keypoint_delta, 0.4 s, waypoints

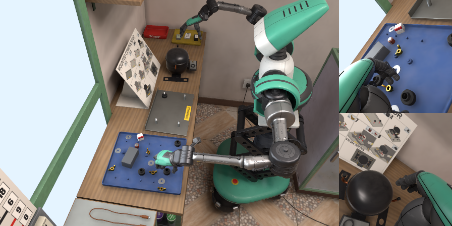R 130 807 1392, 0 100 0, -97 1 26, 96, tips 15 -12 123, 21 106 124, 4 106 125, -13 107 122, -28 104 102. L -10 991 609, -1 100 0, 80 1 -60, 57, tips 15 -11 124, 24 -83 125, 7 -83 125, -10 -40 66, -21 -39 60. Base. Camera 1848, 0 73 69, 100 0 0

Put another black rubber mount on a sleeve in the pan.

R500500500t500500500i500500500m500500500r500500500l500500500 L500515501492500505507500493t500496500i500505500m500505500r500500500l500500500 B500500500
